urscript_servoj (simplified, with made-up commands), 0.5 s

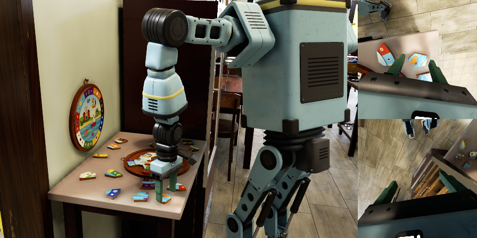R joints 156 9 -137 132 -51 38 -101, 286 -89 330, 0 0 -100, 0 100 0, 110. L joints 61 107 -138 113 13 -12 88, -35 546 28, 0 0 -100, -40 92 0, 62. Torso joints 504. Base. Camera -837 1025 569, 80 -52 -30, -53 -85 4
right: servoj([2.7289, 0.1532, -2.3993, 2.3034, -0.8966, 0.6563, -1.7658])
right: rq_move(0)
left: servoj([1.0626, 1.8685, -2.4137, 1.9690, 0.2278, -0.2118, 1.5378])
left: rq_move(111)
set_torso([0.504])
set_base([0.000, 0.000, 0.0000])

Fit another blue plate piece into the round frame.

left: servoj([1.1359, 1.8446, -2.4885, 1.9369, 0.2034, -0.2097, 1.5677])
left: rq_move(144)
